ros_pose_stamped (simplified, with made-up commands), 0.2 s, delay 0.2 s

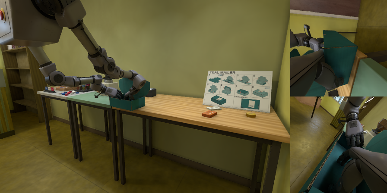R 571 -44 797, 4 0 -100, 6 100 1, 65, tips 16 7 124, 24 88 125, 5 88 125, -14 88 122, -37 89 109. L 609 116 817, 78 -2 -62, 2 100 -1, 10, tips 15 -34 124, 22 -59 125, 5 -59 125, -12 -59 122, -31 -60 110. Base. Camera -256 -817 1110, 78 59 -21, 60 -80 -2
right_pose: {position: {x: 0.5709, y: -0.0442, z: 0.7970}, orientation: {x: 0.031, y: 0.999, z: 0.002, w: 0.022}}
right_gripper: {position: 0.0655}
right_thumb: {thumb_x: 0.0162, thumb_y: 0.0072, thumb_z: 0.1239}
right_index: {index_x: 0.0242, index_y: 0.0876, index_z: 0.1252}
right_middle: {middle_x: 0.0050, middle_y: 0.0876, middle_z: 0.1248}
right_ring: {ring_x: -0.0145, ring_y: 0.0883, ring_z: 0.1218}
right_little: {little_x: -0.0368, little_y: 0.0888, little_z: 0.1092}
left_pose: {position: {x: 0.6094, y: 0.1157, z: 0.8172}, orientation: {x: 0.009, y: 0.900, z: -0.009, w: 0.435}}
left_gripper: {position: 0.0098}
left_thumb: {thumb_x: 0.0150, thumb_y: -0.0343, thumb_z: 0.1242}
left_index: {index_x: 0.0215, index_y: -0.0595, index_z: 0.1252}
left_middle: {middle_x: 0.0050, middle_y: -0.0588, middle_z: 0.1254}
left_ring: {ring_x: -0.0118, ring_y: -0.0588, ring_z: 0.1216}
left_little: {little_x: -0.0308, little_y: -0.0601, little_z: 0.1097}
base: {forward: 0.0000, left: 0.0000, turn_left: 0.000}

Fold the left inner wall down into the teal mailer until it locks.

right_pose: {position: {x: 0.5610, y: -0.0461, z: 0.7836}, orientation: {x: 0.026, y: 0.999, z: -0.005, w: 0.018}}
right_gripper: {position: 0.0657}
right_thumb: {thumb_x: 0.0151, thumb_y: 0.0071, thumb_z: 0.1241}
right_index: {index_x: 0.0242, index_y: 0.0873, index_z: 0.1257}
right_middle: {middle_x: 0.0050, middle_y: 0.0878, middle_z: 0.1248}
right_ring: {ring_x: -0.0141, ring_y: 0.0885, ring_z: 0.1218}
right_little: {little_x: -0.0367, little_y: 0.0882, little_z: 0.1093}
left_pose: {position: {x: 0.6050, y: 0.1167, z: 0.8142}, orientation: {x: 0.010, y: 0.899, z: -0.009, w: 0.437}}
left_gripper: {position: 0.0000}
left_thumb: {thumb_x: 0.0162, thumb_y: -0.0503, thumb_z: 0.1190}
left_index: {index_x: 0.0205, index_y: -0.0521, index_z: 0.1231}
left_middle: {middle_x: 0.0050, middle_y: -0.0556, middle_z: 0.1243}
left_ring: {ring_x: -0.0118, ring_y: -0.0548, ring_z: 0.1216}
left_little: {little_x: -0.0303, little_y: -0.0577, little_z: 0.1087}
base: {forward: 0.0000, left: 0.0001, turn_left: 0.000}
